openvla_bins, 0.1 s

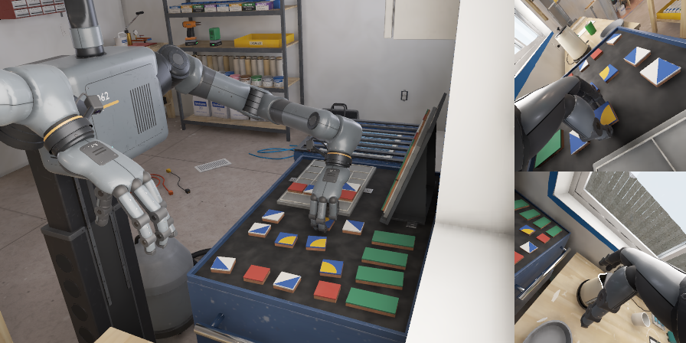R -180 78 637, 7 90 42, 89 13 -43, 96, tips 17 -13 122, 29 106 123, 6 107 125, -18 107 121. L 164 120 1092, 7 91 41, 46 -40 79, 42, tips 17 -15 124, 26 -72 125, 6 -73 125, -13 -40 66. Base. Camera 597, -7 -90 -42

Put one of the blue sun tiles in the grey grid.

128 128 128 128 128 128 255 128 128 128 128 128 128 128 128 128 128 128 128 128 128 128 128 128 128 67 128 126 127 128 128 128 128 129 127 128 128 127 128 128 128
